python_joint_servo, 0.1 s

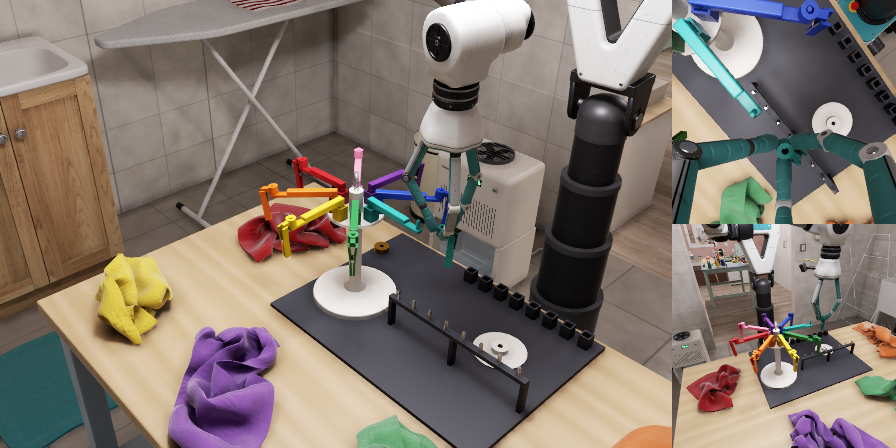R joints 102 16 -106 95 102 -79 -32, 567 19 236, -4 -3 -100, -30 95 -2, 13, tips 0 -13 199, 11 7 200, -12 6 200. Torso joints 488. Base. Camera 1308 514 803, -61 -58 -54, -69 72 0
arm.servo_j([1.784, 0.287, -1.857, 1.656, 1.784, -1.373, -0.563])
arm.gripper.move(0.013)
arm.move_thumb(0.000, -0.013, 0.199)
arm.move_index(0.011, 0.007, 0.200)
arm.move_middle(-0.012, 0.006, 0.200)
torso.move(0.488)
base.move(0.000, 0.000, 0.000)

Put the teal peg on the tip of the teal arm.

arm.servo_j([1.834, 0.349, -1.851, 1.665, 1.856, -1.405, -0.296])
arm.gripper.move(0.000)
arm.move_thumb(0.000, -0.011, 0.199)
arm.move_index(0.008, 0.005, 0.198)
arm.move_middle(-0.009, 0.006, 0.199)
